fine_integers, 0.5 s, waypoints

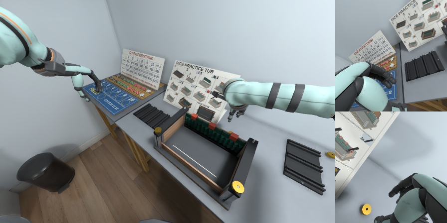R 585 -201 141, -1 0 -100, 62 -78 -1, 28, tips 13 11 105, 13 67 105, 5 37 62. L 430 332 322, 0 0 -100, -100 0 0, 40, tips 13 -13 105, 20 -65 106, 6 -66 106. Base. Camera 168 19 519, 73 17 -67, 20 -98 -3
58547,-20076,14144,-29609,-10380,120,2791,1258,1143,10454,1278,6720,10542,481,3666,6234,42956,33184,32227,22172,-22225,42,4033,1280,-1284,10484,1974,-6543,10556,573,-6611,10571,0,0,0

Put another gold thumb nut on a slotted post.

59370,-22451,6160,-30016,-9351,51,2794,1257,1122,10454,1284,6680,10473,482,3668,6245,42984,33164,32218,22167,-22221,24,4057,1293,-1262,10484,1971,-6548,10553,577,-6616,10567,3,-12,-3
